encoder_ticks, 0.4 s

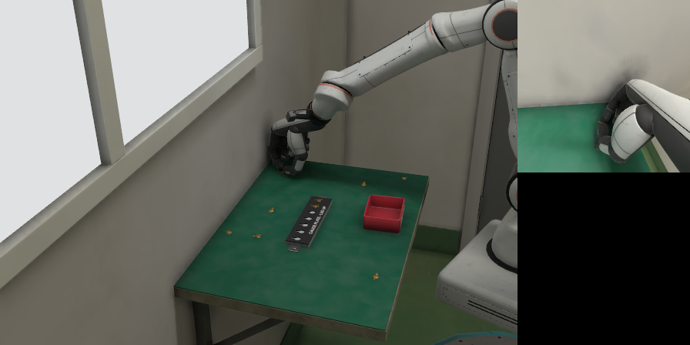R joints -13 10 114 -36 26 50, 655 125 -3, 4 15 -99, 96 -28 0, 0, tips 24 53 154, 26 79 156, 9 62 101, -14 57 91, -30 56 81. Torso joints 317. Camera -288 1255 767, 60 -65 -46, -75 -66 -4
1900,2160,3347,1638,2338,2616,0,24,53,154,26,79,156,9,62,101,-14,57,91,-30,56,81,317

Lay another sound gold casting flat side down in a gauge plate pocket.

1901,2151,3339,1655,2357,2588,0,25,58,152,27,74,155,9,62,94,-14,58,85,-30,58,76,317
